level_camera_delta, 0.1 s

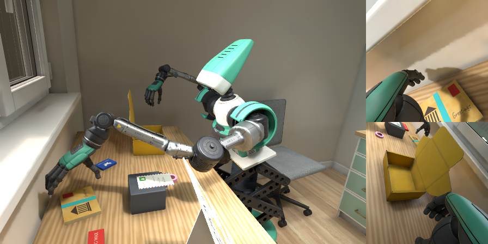R -153 317 1334, 1 100 0, -55 1 -84, 47, tips 15 16 124, 21 78 125, 4 78 126, -12 78 122, -27 80 110. L -318 411 611, 1 100 1, 86 -1 52, 96, tips 15 20 118, 21 -114 119, 4 -114 120, -12 -115 117, -28 -112 97. Base. Camera 495, 1 31 95, 100 -5 0

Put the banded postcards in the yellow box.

R500500500500500500499t500500500i500500500l500500500 L503542497500499500500t500500500i500500500m500500500r500500500l500500500 B500500500
